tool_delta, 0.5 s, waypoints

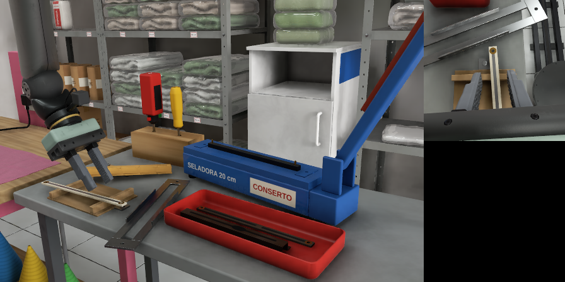R -233 310 774, 49 81 -31, -53 0 -85, 34. Base. Camera 1169, -1 29 96, 100 3 0

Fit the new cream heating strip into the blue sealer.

R484500522500499499495 B500500500
